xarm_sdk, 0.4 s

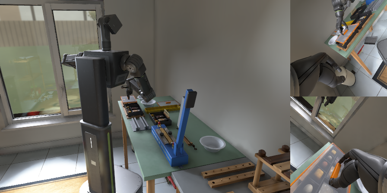R 441 110 82, -2 0 -100, 71 71 -1, 30, tips 13 10 105, 12 67 105, 5 38 53, -8 36 47, -18 35 43. L 425 442 140, -1 0 -100, -50 86 0, 5, tips 12 -26 104, 13 -52 106, 5 -36 63, -9 -34 55, -18 -33 50. Base. Camera -903 -905 652, 81 50 -32, 52 -86 -2
right.set_servo_cartesian([441.2, 110.4, 82.5, -179.2, -1.0, 134.9])
right.set_gripper_position(315)
right.move_thumb(12.6, 10.1, 104.6)
right.move_index(11.9, 67.4, 105.4)
right.move_middle(5.4, 37.7, 53.0)
right.move_ring(-8.5, 36.2, 47.2)
right.move_little(-18.2, 34.8, 43.2)
left.set_servo_cartesian([424.8, 442.3, 140.1, 179.8, -0.3, -149.8])
left.set_gripper_position(57)
left.move_thumb(12.5, -26.1, 104.1)
left.move_index(13.3, -51.9, 105.6)
left.move_middle(5.4, -36.2, 62.7)
left.move_ring(-8.5, -33.7, 55.1)
left.move_little(-18.2, -32.9, 49.7)
base.move(0.0, 0.0, 0.0)

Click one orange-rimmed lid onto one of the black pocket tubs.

right.set_servo_cartesian([450.4, 119.4, 82.5, -179.6, -1.2, 134.8])
right.set_gripper_position(152)
right.move_thumb(13.5, 25.5, 102.7)
right.move_index(13.6, 51.9, 103.4)
right.move_ring(-8.6, 36.4, 47.1)
right.move_little(-17.8, 34.3, 43.7)
left.set_servo_cartesian([424.4, 442.4, 140.0, 179.9, -0.2, -149.8])
left.move_thumb(12.5, -26.0, 104.1)
left.move_middle(5.4, -36.2, 62.8)
left.move_ring(-8.6, -34.4, 55.2)
left.move_little(-18.0, -33.0, 49.7)
base.move(0.2, 0.0, 0.0)
